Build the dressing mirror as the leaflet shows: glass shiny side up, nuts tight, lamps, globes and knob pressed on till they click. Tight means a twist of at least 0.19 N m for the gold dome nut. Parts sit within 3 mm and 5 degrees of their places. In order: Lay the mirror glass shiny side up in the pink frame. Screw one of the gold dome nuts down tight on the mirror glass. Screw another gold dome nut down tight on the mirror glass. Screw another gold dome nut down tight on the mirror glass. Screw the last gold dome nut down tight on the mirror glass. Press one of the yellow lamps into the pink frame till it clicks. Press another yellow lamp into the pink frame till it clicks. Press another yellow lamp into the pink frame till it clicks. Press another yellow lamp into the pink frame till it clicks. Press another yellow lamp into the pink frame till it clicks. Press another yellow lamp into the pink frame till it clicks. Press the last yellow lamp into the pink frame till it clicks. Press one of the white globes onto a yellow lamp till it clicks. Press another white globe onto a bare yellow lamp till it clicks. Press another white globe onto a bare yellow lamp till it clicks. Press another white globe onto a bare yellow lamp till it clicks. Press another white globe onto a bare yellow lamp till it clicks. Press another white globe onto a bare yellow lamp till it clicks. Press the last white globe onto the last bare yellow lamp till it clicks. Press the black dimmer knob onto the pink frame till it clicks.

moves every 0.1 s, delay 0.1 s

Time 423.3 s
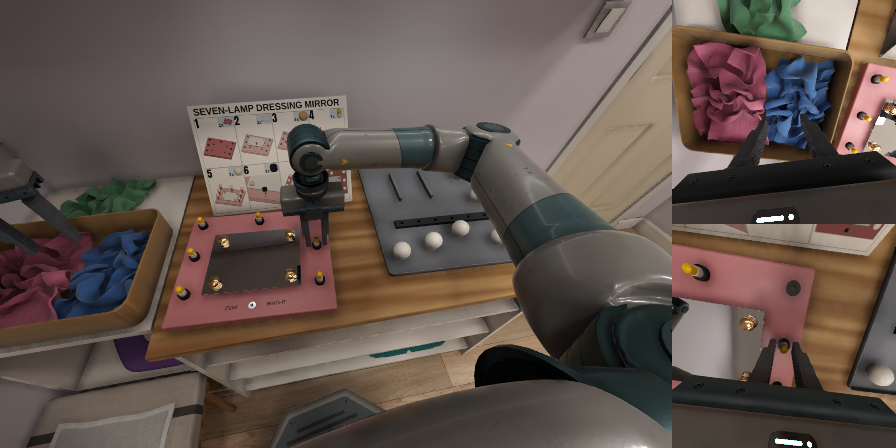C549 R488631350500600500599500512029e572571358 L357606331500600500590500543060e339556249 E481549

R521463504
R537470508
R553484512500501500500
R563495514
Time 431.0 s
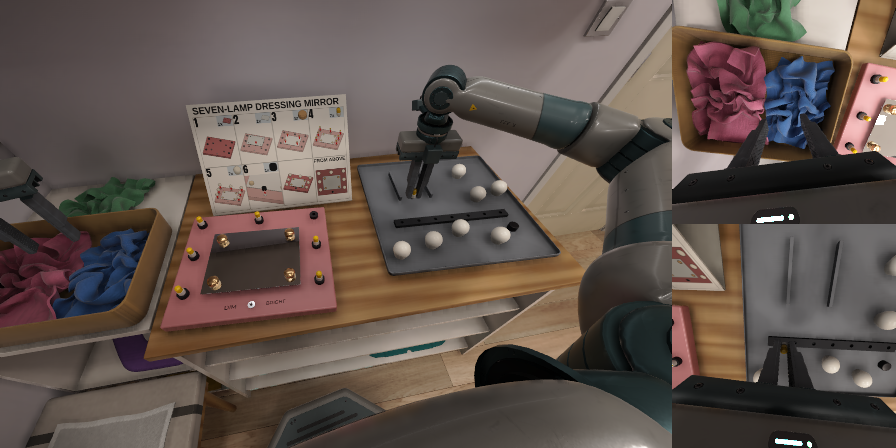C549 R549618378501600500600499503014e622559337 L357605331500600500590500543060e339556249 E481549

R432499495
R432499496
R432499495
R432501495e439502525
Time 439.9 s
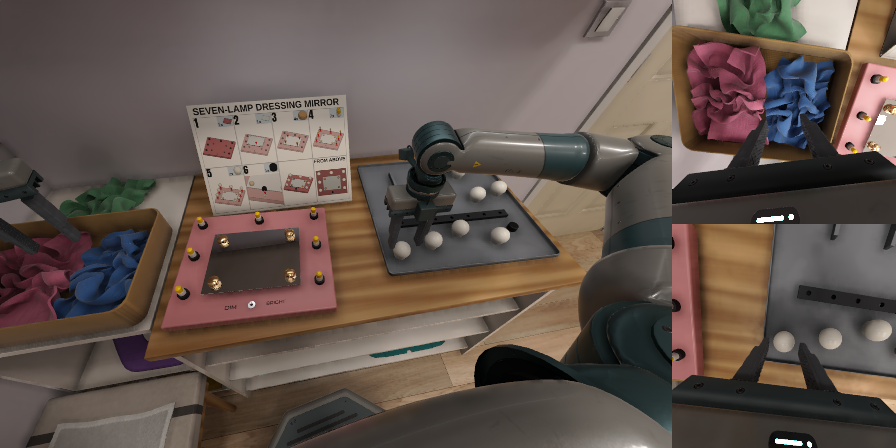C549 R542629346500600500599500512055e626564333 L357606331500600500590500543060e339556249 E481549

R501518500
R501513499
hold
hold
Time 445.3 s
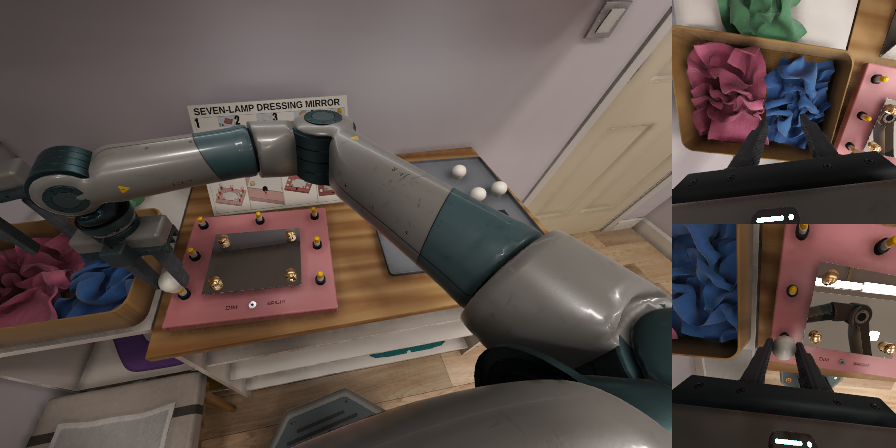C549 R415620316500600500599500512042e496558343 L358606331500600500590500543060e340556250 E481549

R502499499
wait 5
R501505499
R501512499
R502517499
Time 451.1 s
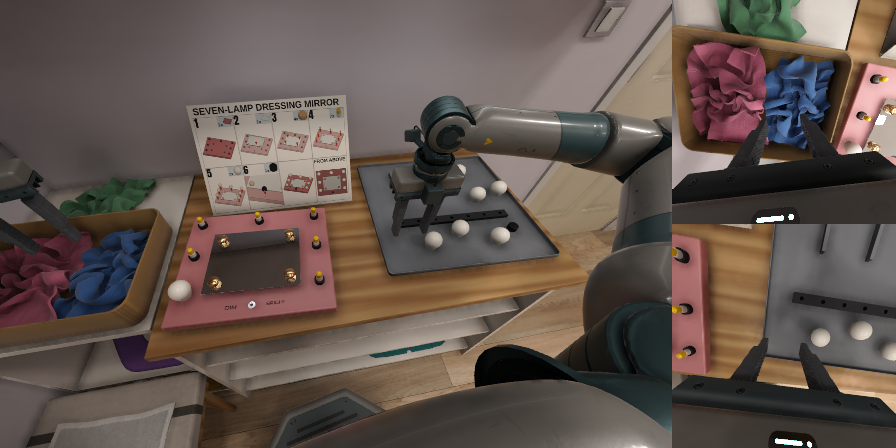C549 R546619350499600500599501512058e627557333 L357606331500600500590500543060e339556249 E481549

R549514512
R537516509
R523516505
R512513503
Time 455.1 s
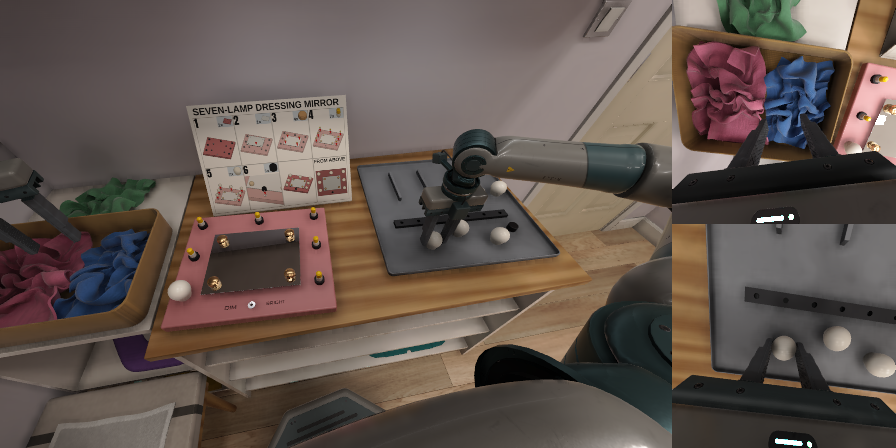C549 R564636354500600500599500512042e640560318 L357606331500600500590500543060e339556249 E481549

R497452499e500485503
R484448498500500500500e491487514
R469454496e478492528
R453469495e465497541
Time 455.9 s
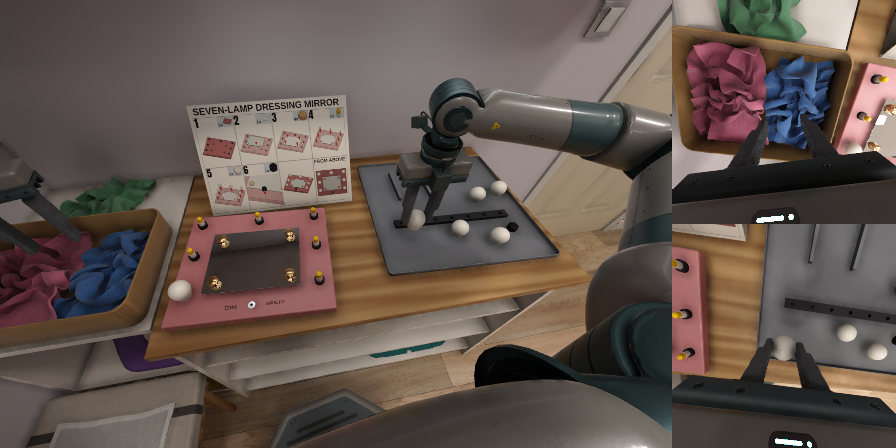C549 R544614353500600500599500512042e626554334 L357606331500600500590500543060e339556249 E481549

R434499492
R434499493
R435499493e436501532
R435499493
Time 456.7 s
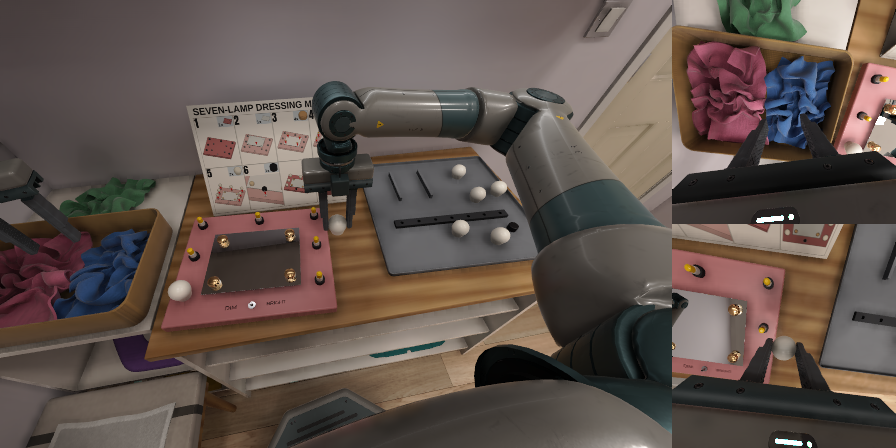C549 R498614349501600500599499512042e581556358 L357606331500600500590500543060e339556249 E481549

R435499493
R435499493
R435499492
R435499493
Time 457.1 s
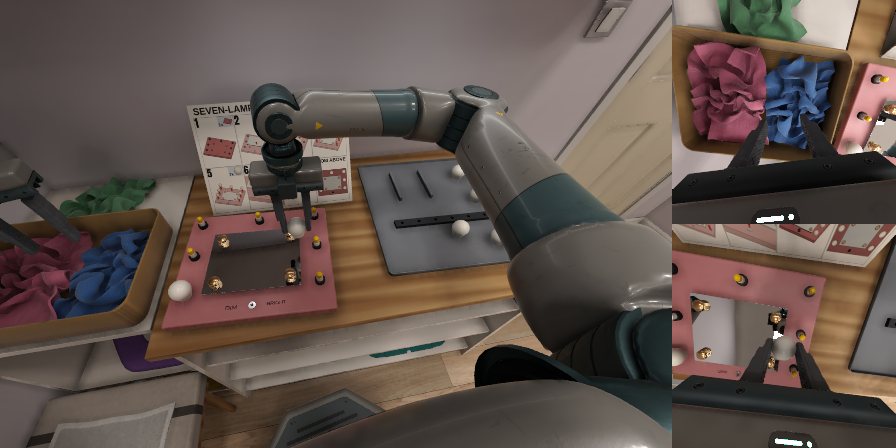C549 R474614347501600499599499512042e557556361 L357606331500600500590500543060e339556249 E481549

R436499493
R436499494
R435499493
R435500493
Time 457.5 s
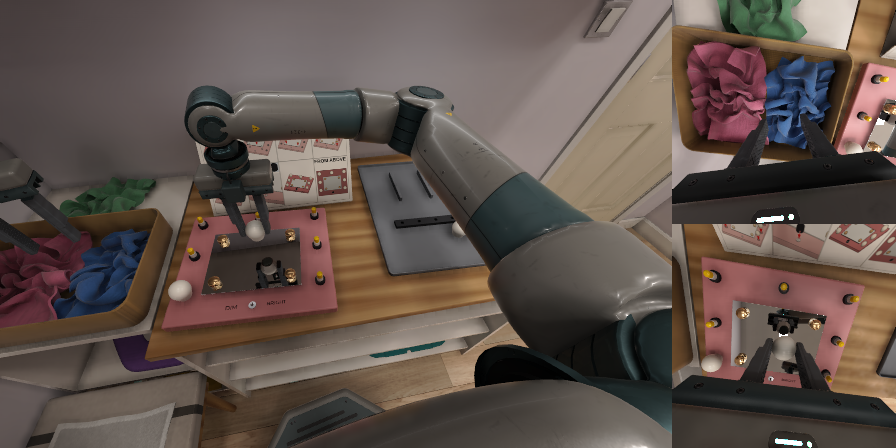C549 R451614345501600499599499512042e534556359 L357606331500600500590500543060e339556249 E481549

R436501493
R439504494
R443506495
R453509496
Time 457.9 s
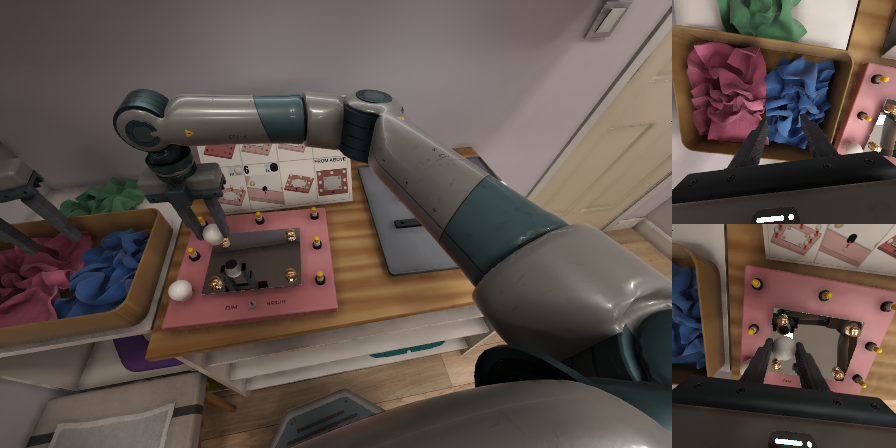C549 R428615342501600499599499512042e512555353 L357606331500600500590500543060e340556249 E481549

R463510497
R477511498
R488510499
hold
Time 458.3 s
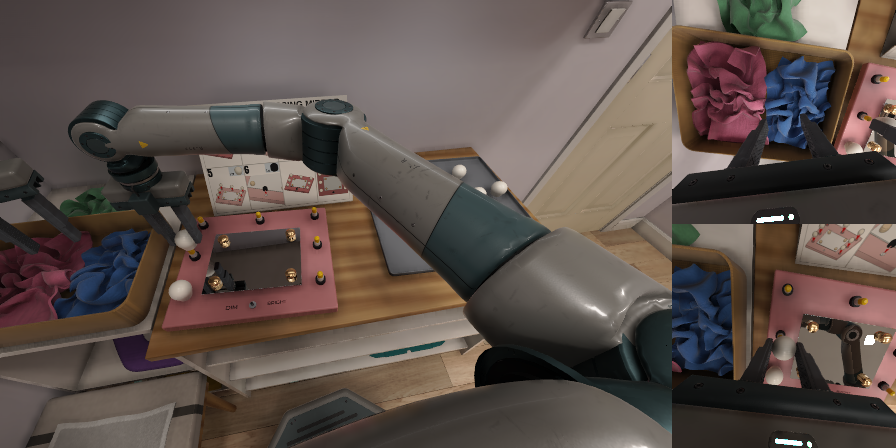C549 R414618341501600500599499512042e499556346 L358606331500600500590500543060e340556249 E481549

hold
hold
hold
hold
hold
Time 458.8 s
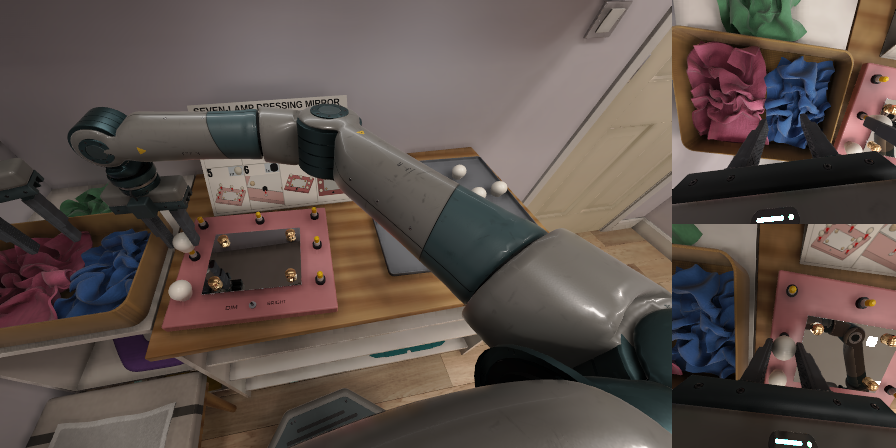C549 R412620341500600500599500512042e498557345 L358606331500600500590500543060e340556249 E481549

R503499500
hold
hold
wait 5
R501506499
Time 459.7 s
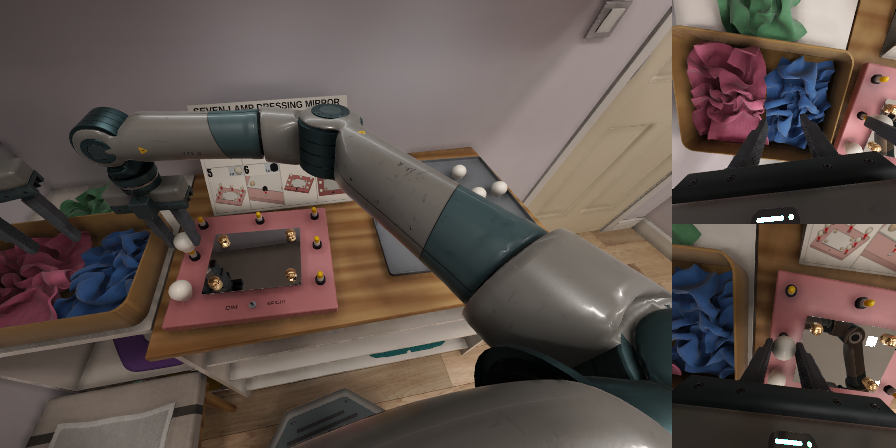C549 R413620341500600500599500512042e498557345 L358606331500600500590500543060e340556249 E481549

R501512499
R501518499
R501517499
R501515499
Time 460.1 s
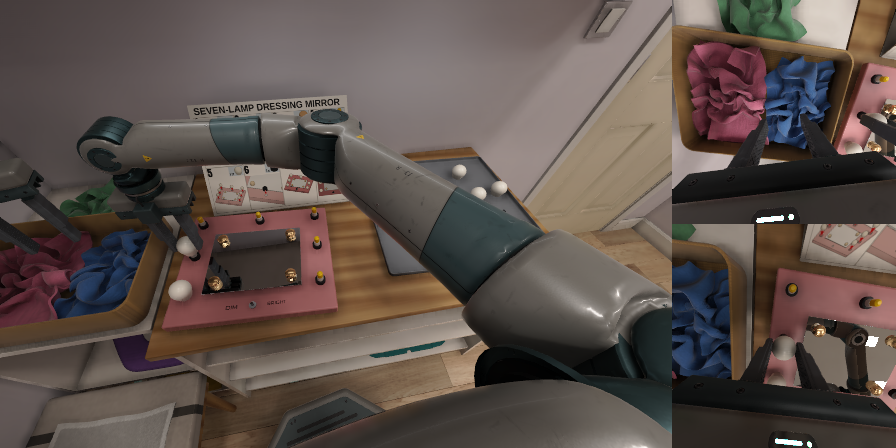C549 R413625341500600500599500512042e498559345 L357606331500600500590500543060e340556249 E481549

R501512499
R501509499
R501508499
R501507499
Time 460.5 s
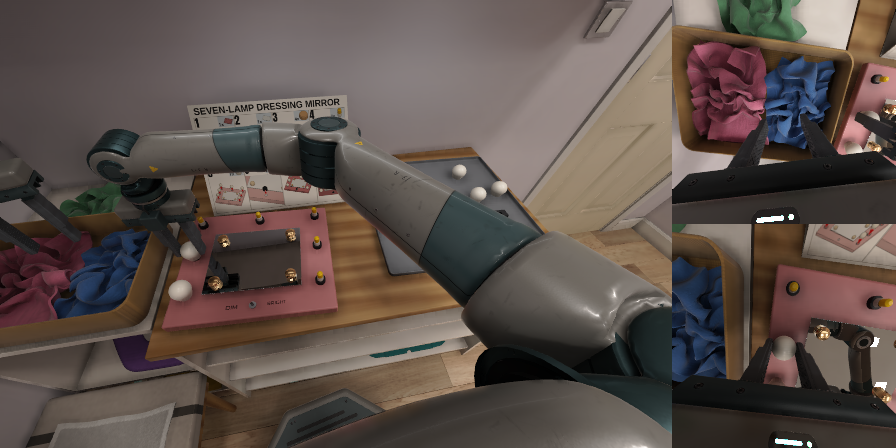C549 R413629341500600500599500512042e498562345 L358606331500600500590500543060e340556249 E481549

R501506500
R501504500
hold
hold
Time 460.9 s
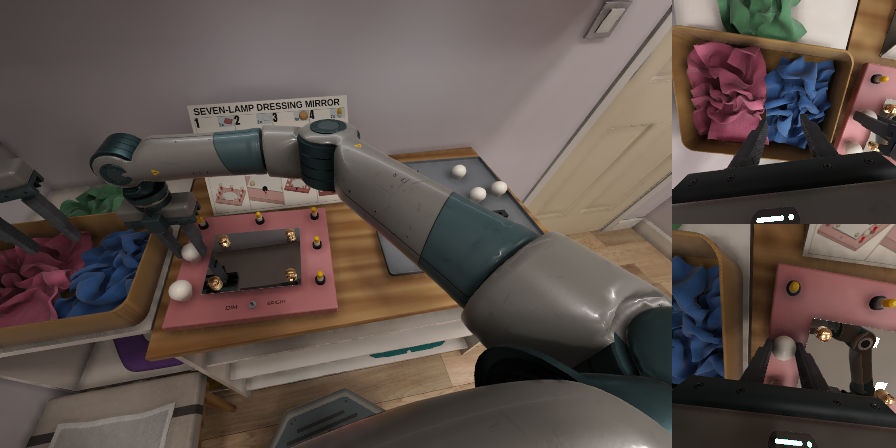C549 R412631342500600500599500512042e498563344 L357606331500600500590500543060e340556250 E481549

hold
R502500499
R502498499
R502497499
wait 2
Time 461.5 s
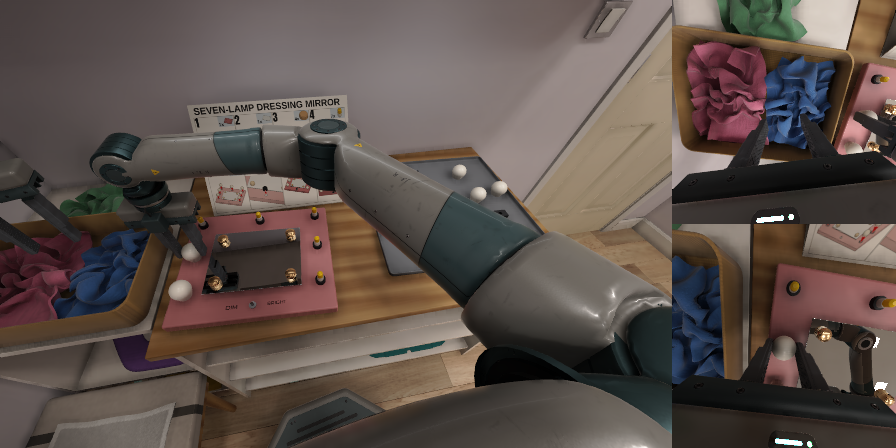C549 R413630341500600500599500512042e498562344 L358606331500600500590500543060e340556249 E481549

R502497499500500500516
hold
hold
hold
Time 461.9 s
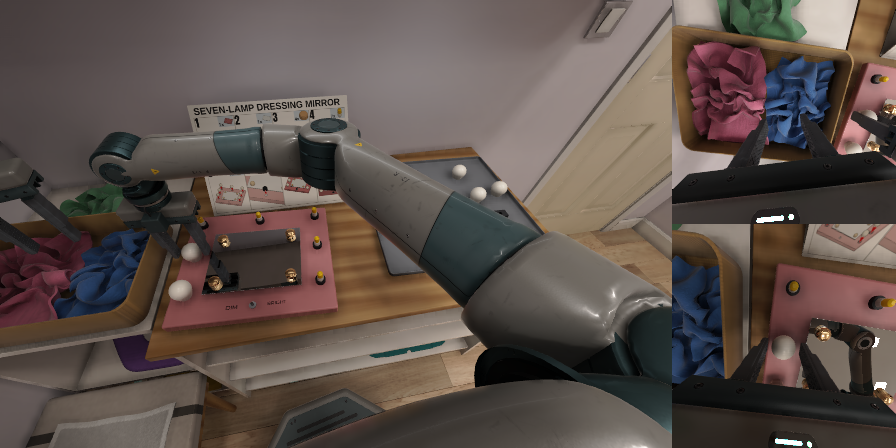C549 R413630341500600500599500512058e498562345 L358606331500600500590500543060e340556249 E481549

hold
hold
R501499499
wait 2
R501491499
R503483500
R511471501
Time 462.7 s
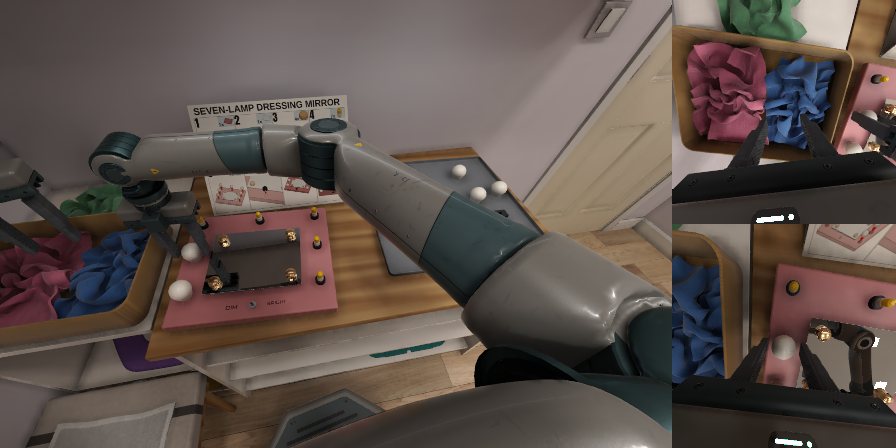C549 R413630341500600500599500512058e498562344 L358606331500600500590500543060e340556249 E481549

R524466503
R541473505
R556485507
R565495509
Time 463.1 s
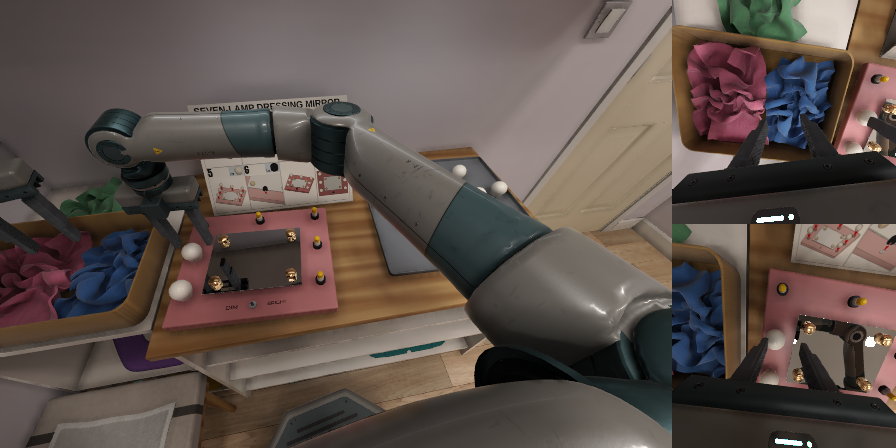C549 R419620342500600501599500512058e505556349 L358606331500600500590500543060e340556250 E481549

R568499509
R568500509
R568500508
R568500508
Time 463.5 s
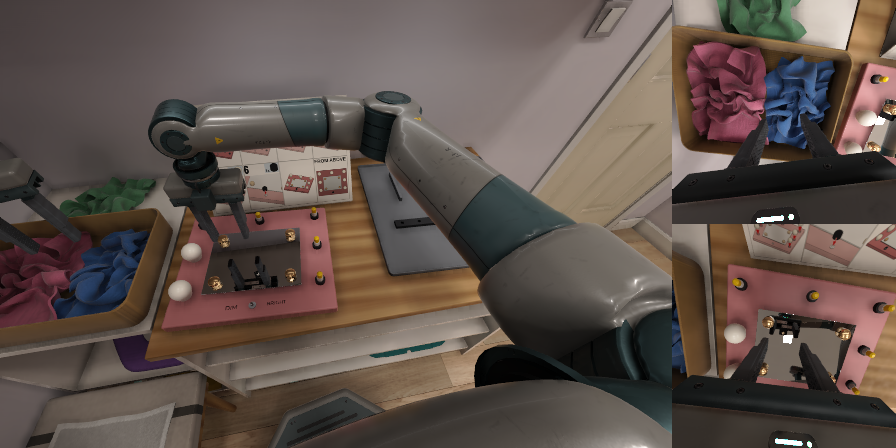C549 R442618345499600501599501512058e526557357 L357606331500600500590500543060e339556249 E481549

R569500508
R569500509
R569500509
R569500509
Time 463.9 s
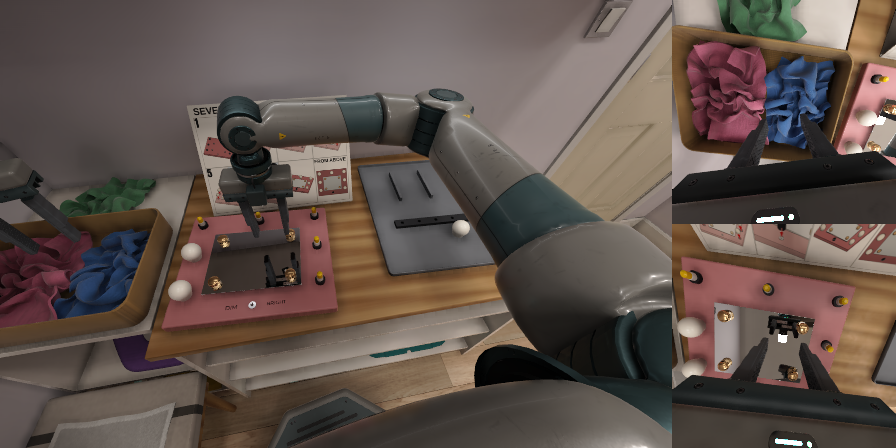C549 R465619348499600501599501512058e549557361 L357606331500600500590500543060e339556249 E481549

R568500508
R568499508
R568499508
R568500509
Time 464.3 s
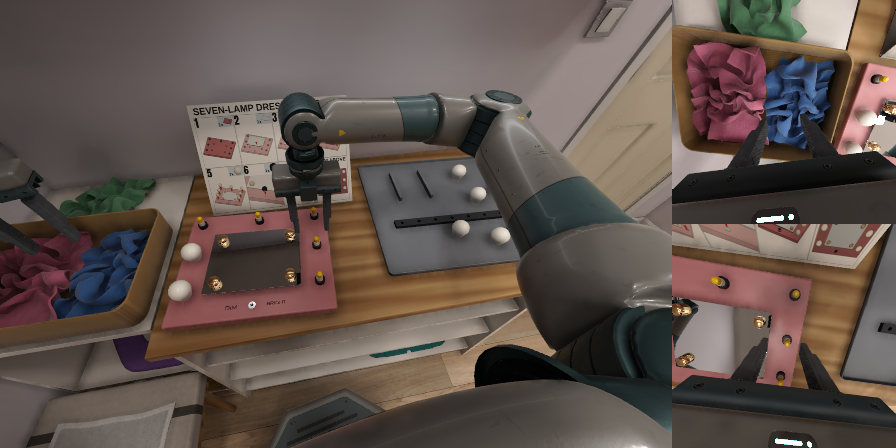C549 R488619351499600500599501512058e573558360 L357606331500600500590500543060e339556249 E481549

R568500509
R568500509
R567499509
R567499508
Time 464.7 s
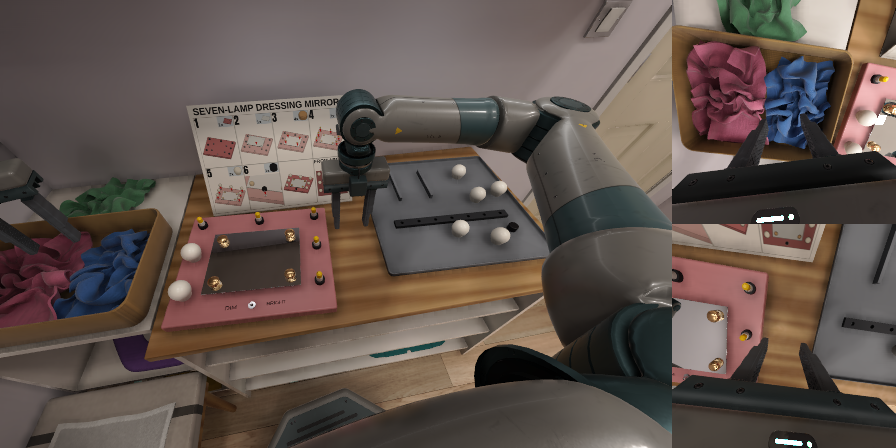C549 R512619355500600500599500512058e597558353 L357606331500600500590500543060e339556249 E481549

R567499508e560494465
R567500508
R567500508
R567500508
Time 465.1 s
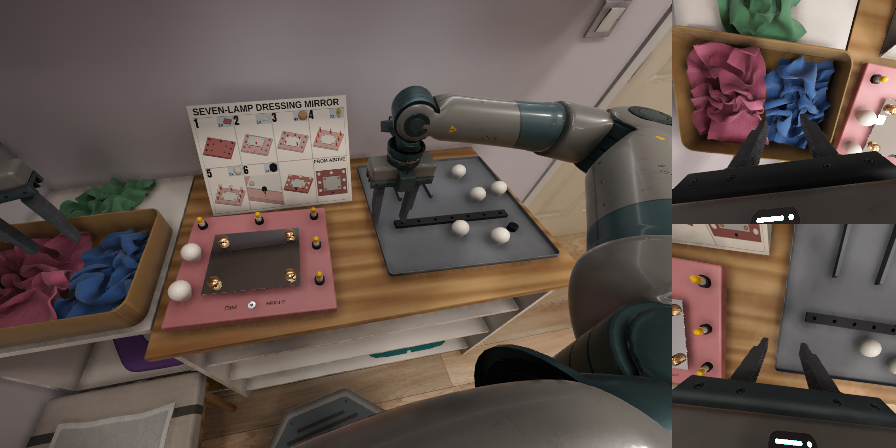C549 R535619358500600500599500512058e619556340 L357606331500600500590500543060e339556249 E481549

R567500509
R567501509
R566502509
R563506508
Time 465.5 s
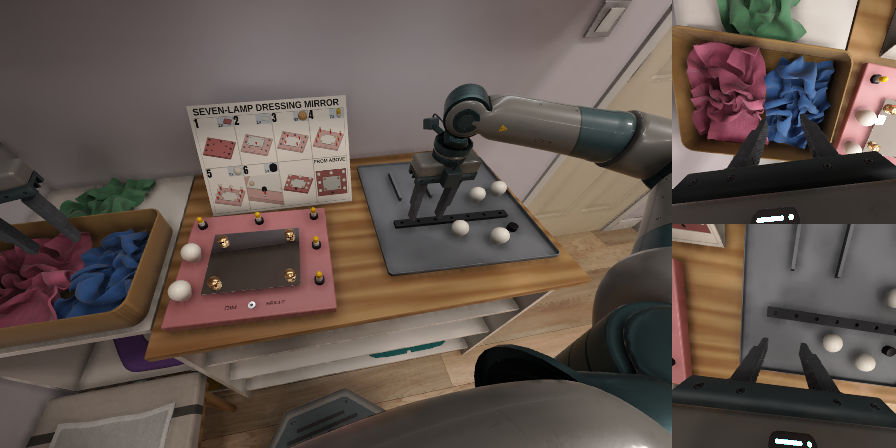C549 R559619361500600500599500512058e636555324 L357606331500600500590500543060e339556249 E481549

R559509507
R549514506
R537516504
R522516502
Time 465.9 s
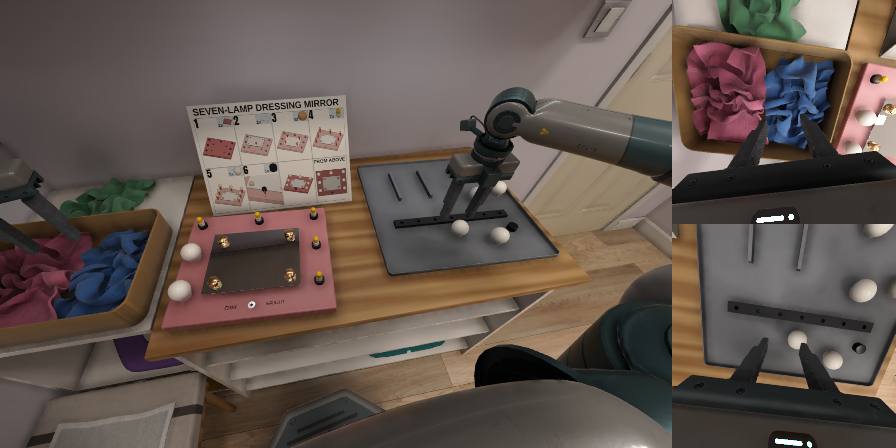C549 R579622364500600500599500512058e646554310 L357606331500600500590500543060e339556250 E481549

R511513501
R504507500
R501502500501500500500
R500500499
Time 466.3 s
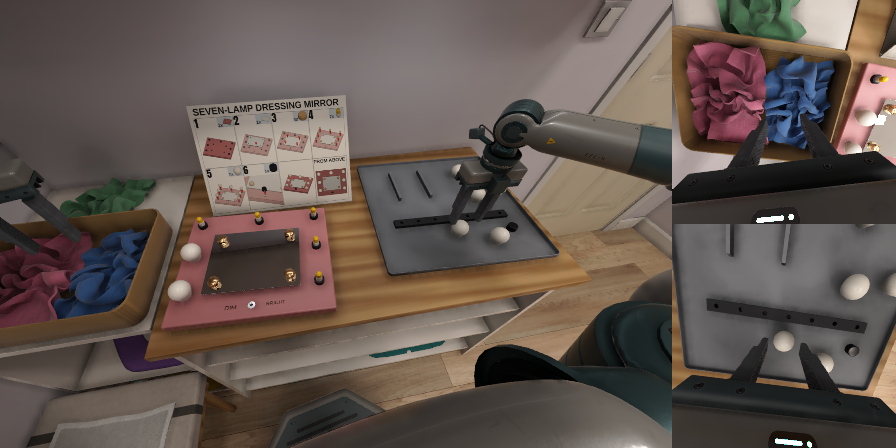C549 R585627365500600500599500512058e648554307 L357606331500600500590500543060e339556250 E481549

hold
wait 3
R499499499
hold
hold
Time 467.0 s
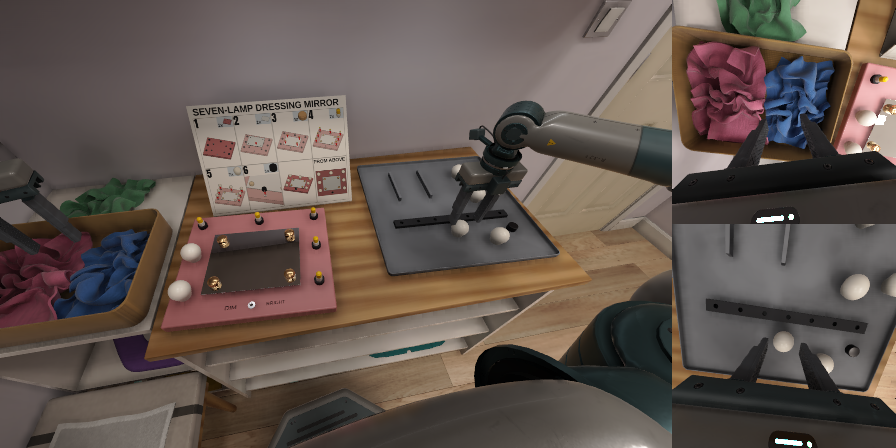C549 R585628365500600500599500512058e648554307 L357606331500600500590500543060e339556250 E481549

hold
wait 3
R500505499
R500511499
R500517499
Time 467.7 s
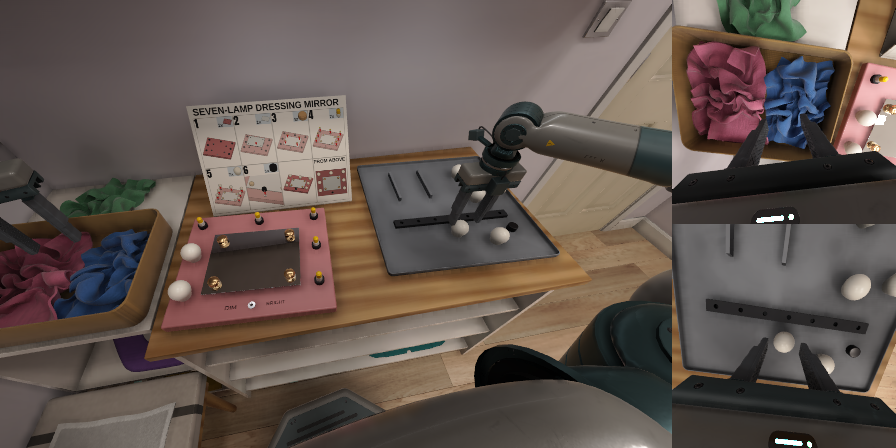C549 R585629365500600500599500512058e648554307 L357606331500600500590500543060e339556250 E481549

R500520499
R500518499
R500513498
hold
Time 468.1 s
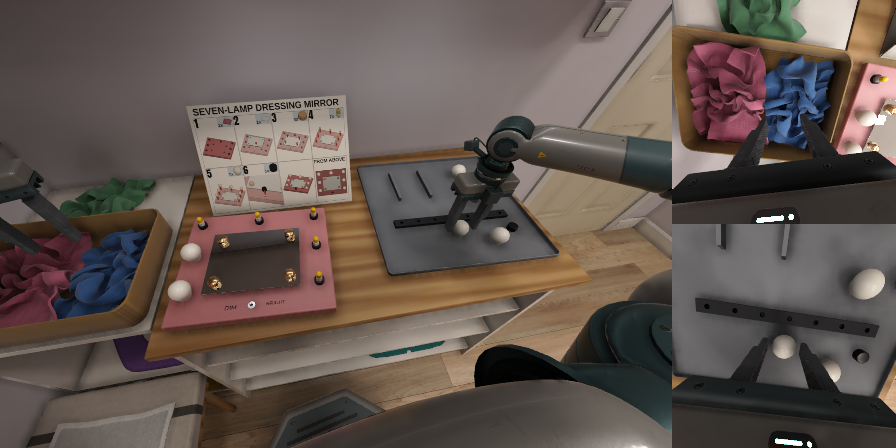C549 R585636365500600500599500512058e647556307 L357606331500600500590500543060e339556249 E481549

hold
hold
R500499499500500500460
R500499499500500500460
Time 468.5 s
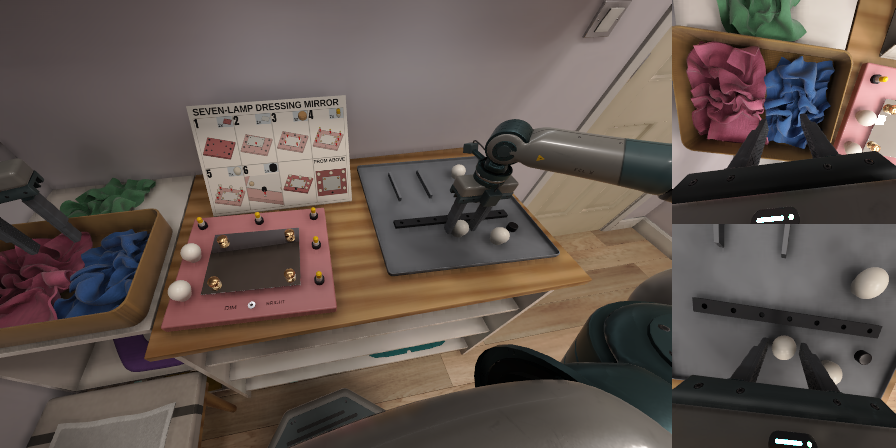C549 R585637364500600500599500512056e647556307 L357606331500600500590500543060e339556250 E481549

R499499499500500500460
R500499499500500500490
R500499500500500500490
R500499500500500500490
hold
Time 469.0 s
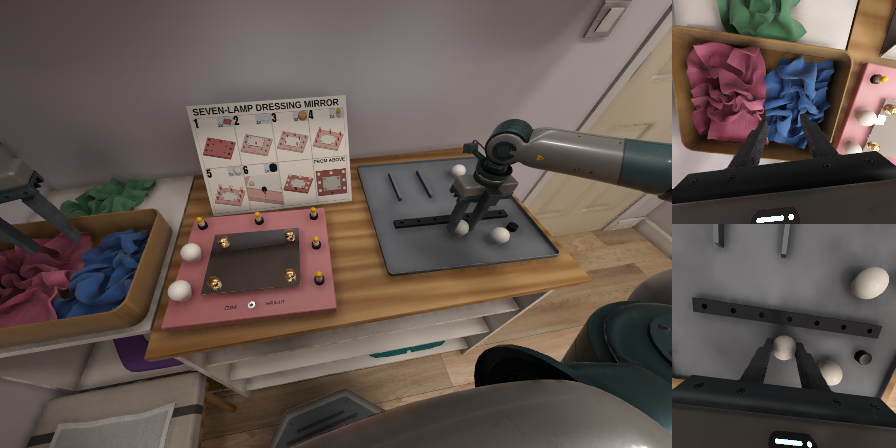C549 R585637365500600500599500512043e647556308 L357606331500600500590500543060e339556250 E481549

hold
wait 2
R500492499
R500482499
R499465499
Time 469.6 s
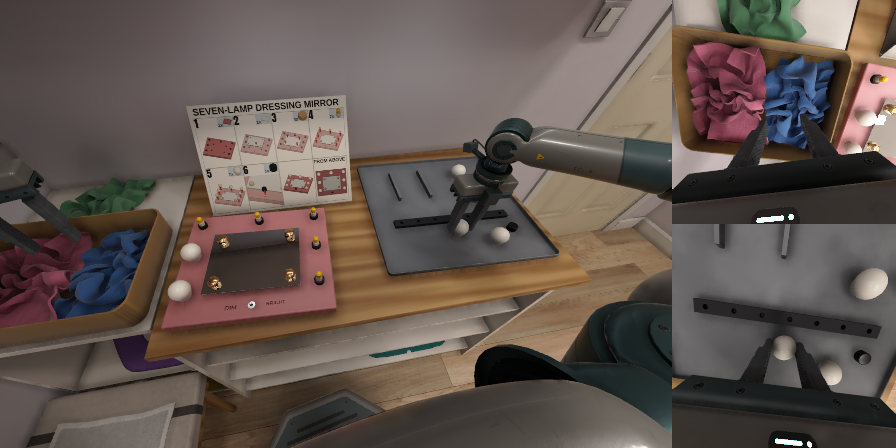C549 R585635365500600500599500512043e647556308 L357606331500600500590500543060e339556249 E481549

R497452498
R484448498e494491512
R469453499e486492525
R452468500
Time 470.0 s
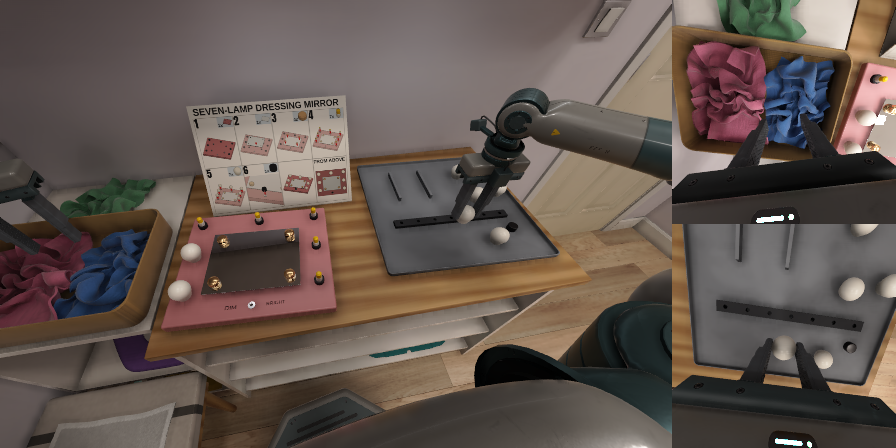C549 R582620365500600501599500512043e647554308 L357606331500600500590500543060e339557250 E481549

R442484500
R436494499
R434498499
R434499499
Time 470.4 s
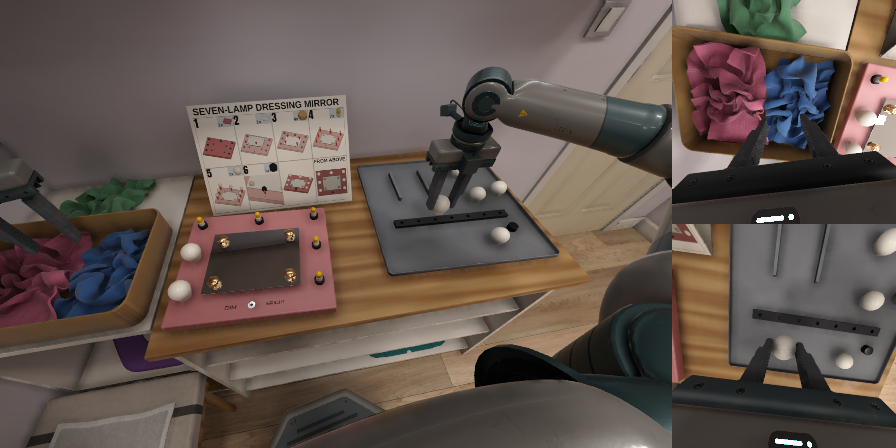C549 R562614365500600500599500512043e638553322 L357606331500600500590500543060e339556249 E481549

R434499499
R434499499e449503543
R434499499e445500541
R434499499
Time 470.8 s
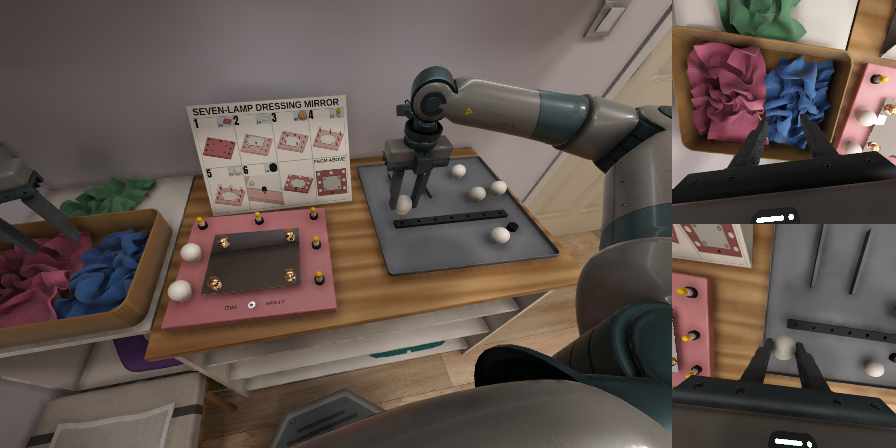C549 R539614365501600500599499512043e621555338 L357606331500600500590500543060e339556249 E481549

R434499499
R434499499
R434499499
R434499499
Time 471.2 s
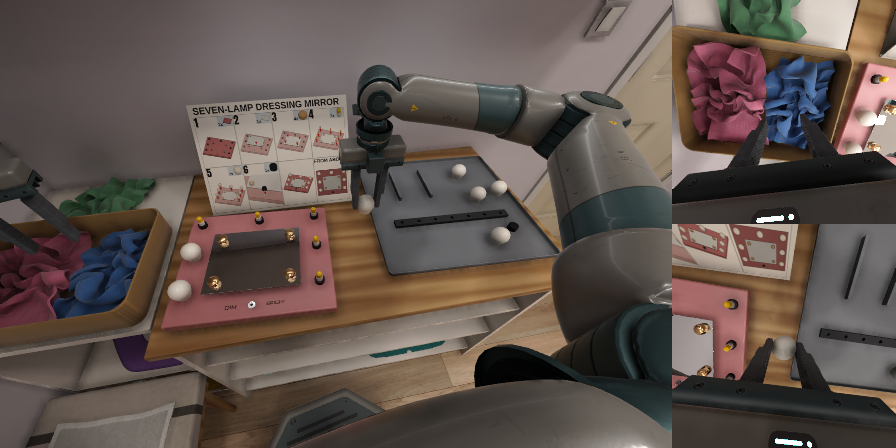C549 R515614365501600500599499512043e601555351 L357605331500600500590500543060e339556249 E481549

R434499499
R435499499
R435499499e435498513
R435499499
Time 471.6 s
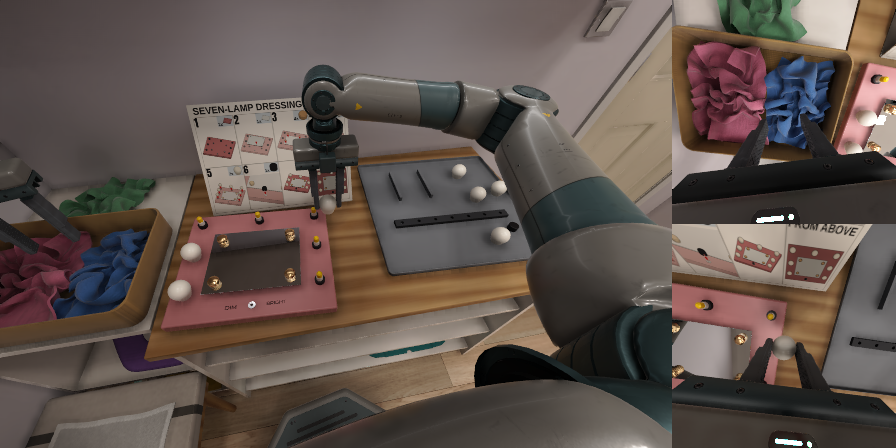C549 R492614365501600500599499512043e579555359 L357606331500600500590500543060e339556249 E481549

R434499499
R435499499
R435499500
R435499500
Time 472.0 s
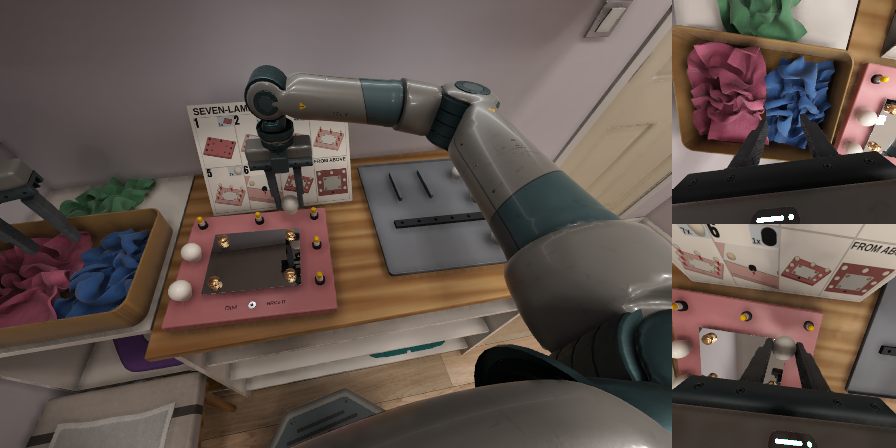C549 R469614366501600500599499512043e556555361 L357606330500600500590500543060e339556249 E481549

R435499499
R435499499
R435499500
R435500500
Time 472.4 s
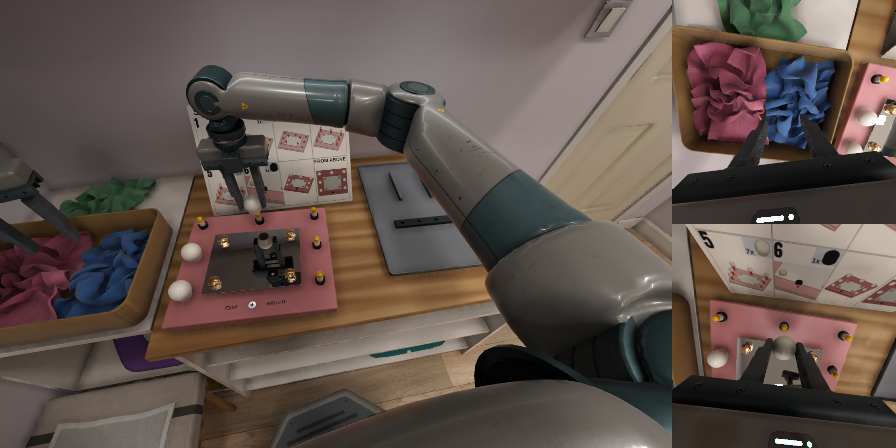C549 R445614366501600499599499512043e532554359 L357606330500600500590500543060e339556249 E481549

R436501500
R438503500
R443505500
R452508500
